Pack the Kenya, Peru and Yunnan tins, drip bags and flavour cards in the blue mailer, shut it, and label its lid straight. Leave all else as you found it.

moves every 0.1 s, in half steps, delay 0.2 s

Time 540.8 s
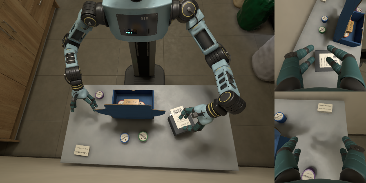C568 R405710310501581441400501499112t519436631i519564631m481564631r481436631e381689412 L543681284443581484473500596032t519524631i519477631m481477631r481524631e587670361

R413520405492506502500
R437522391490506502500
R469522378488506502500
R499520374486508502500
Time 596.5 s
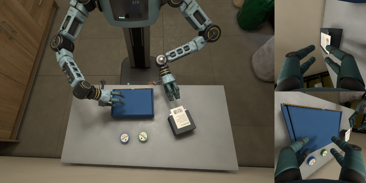C568 R458703318562579500579439499055t519465631i519536631m481536631r481464631e386662385 L536707323530527409491596526026t519521631i519479631m481479631r481521631e587677406

Rt500512500i500488500m500488500r500512500 L512556466
Rt500511500i500488500m500488500r500512500 L512546464
Rt500503499i500495499m500496499r500504499 L514534462
Rt500506498i500490497m500490497r500510497 L512520464
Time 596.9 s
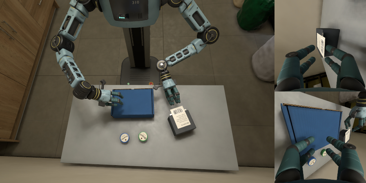C568 R458703318561579500579439499025t519480631i519522631m481522631r481478631e386662385 L538715318530527409492596526026t519521631i519479631m481479631r481521631e585679405

Rt500502499i500497499m500498499r500502499 L512512468
Rt500505499i500493498m500493498r500507498 L508506480
Rt500507498i500489496m500490497r500511496
Rt500499502i500501502m500501502r500499502
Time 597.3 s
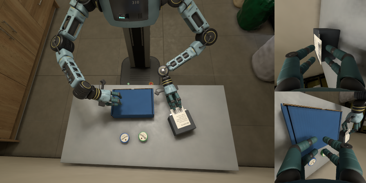C568 R458703318561579500579439499012t519486630i519514630m481514629r481486630e386662385 L540719312530527409491596526026t519521631i519479631m481479631r481521631e583680404

Rt500500501i500500501m500500501r500500501
Rt500496502i500506503m500506503r500494503
hold
Rm500503501 Lt500495500i500504500m500505500r500495500
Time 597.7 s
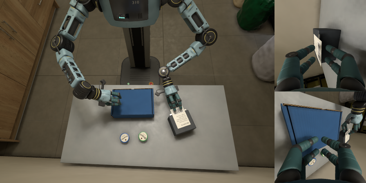C568 R458703318562579500579439499006t519488630i519510630m481511630r481489630e386662385 L540719311530527409491596526026t519521631i519479631m481479631r481521631e583680403

hold
Ri500501500 Lt500495500i500505500m500505500r500495500
Lt500495500i500505500m500505500r500495500
Lt500495500i500504500m500505500r500495500
